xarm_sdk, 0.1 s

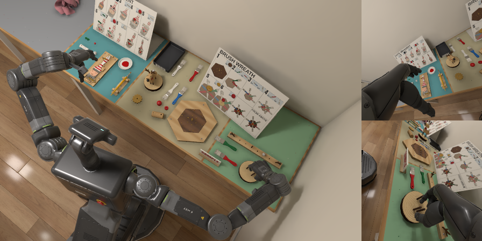R 325 -651 65, 0 -2 -100, 68 74 -2, 15, tips 15 26 124, 15 69 126, 6 43 70, -10 41 62, -22 40 56. L 417 200 372, 0 0 -100, -100 0 0, 96, tips 15 12 123, 21 -106 124, 4 -106 125, -13 -107 122, -28 -104 102. Base. Camera -53 -425 1419, 35 14 -93, 37 -93 0
right.set_servo_cartesian([324.8, -651.1, 64.6, -178.8, 0.8, 137.4])
right.set_gripper_position(136)
right.move_thumb(14.9, 25.6, 124.2)
right.move_index(15.3, 68.7, 125.6)
right.move_middle(6.5, 43.2, 70.1)
right.move_ring(-10.2, 40.9, 61.9)
right.move_little(-22.0, 40.2, 56.2)
left.set_servo_cartesian([416.8, 199.9, 371.7, -179.9, 0.1, -90.0])
left.set_gripper_position(850)
left.move_thumb(15.0, 12.0, 123.1)
left.move_index(21.1, -105.7, 124.2)
left.move_middle(4.0, -106.2, 125.3)
left.move_ring(-12.6, -106.9, 121.5)
left.move_little(-28.2, -104.4, 102.2)
base.move(0.0, 0.0, 0.0)

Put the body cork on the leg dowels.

right.set_gripper_position(214)
right.move_thumb(14.5, 19.2, 124.1)
right.move_index(15.0, 73.7, 125.5)
right.move_middle(6.5, 42.7, 72.5)
right.move_ring(-10.3, 40.9, 63.1)
right.move_little(-21.9, 40.2, 58.0)
left.set_servo_cartesian([416.8, 199.8, 371.7, -179.9, 0.1, -90.0])
